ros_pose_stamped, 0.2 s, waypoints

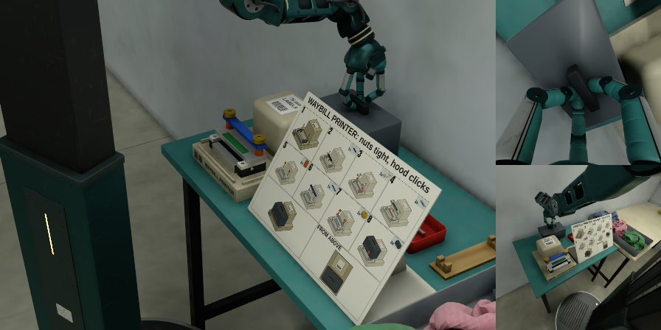R 562 -278 159, 0 0 -100, -10 99 0, 7, tips 0 -6 148, 20 12 151, -5 3 151. Base. Camera -841 -956 994, 68 49 -55, 59 -81 0
pose: {position: {x: 0.5621, y: -0.2780, z: 0.1592}, orientation: {x: 0.052, y: -0.999, z: 0.000, w: 0.001}}
gripper: {position: 0.0071}
thumb: {thumb_x: 0.0000, thumb_y: -0.0063, thumb_z: 0.1484}
index: {index_x: 0.0203, index_y: 0.0117, index_z: 0.1511}
middle: {middle_x: -0.0051, middle_y: 0.0030, middle_z: 0.1510}
base: {forward: 0.0000, left: 0.0000, turn_left: 0.000}

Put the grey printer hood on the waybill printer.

pose: {position: {x: 0.5625, y: -0.2782, z: 0.1594}, orientation: {x: 0.052, y: -0.999, z: 0.000, w: 0.001}}
gripper: {position: 0.0226}
thumb: {thumb_x: 0.0000, thumb_y: 0.0135, thumb_z: 0.1351}
index: {index_x: -0.0135, index_y: -0.0082, index_z: 0.1274}
middle: {middle_x: 0.0259, middle_y: -0.0148, middle_z: 0.1215}
base: {forward: 0.0001, left: 0.0000, turn_left: -0.001}
